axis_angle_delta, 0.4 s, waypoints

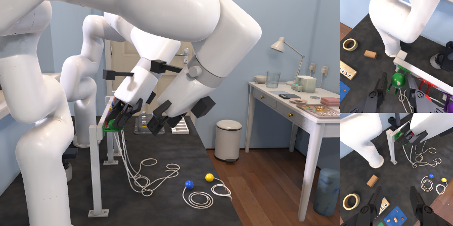R 343 -373 338, -44 44 -79, 71 70 0, 56. L 230 -214 297, -56 -29 -78, -45 89 0, 38. Camera 264 -987 547, 14 95 -29, 99 -14 2

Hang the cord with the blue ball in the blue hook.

right position: 0.0 0.0 0.0
left position: 2.5 0.7 3.7; rotation: -0.02 0.02 1.00 1.2; gripper: 5.6
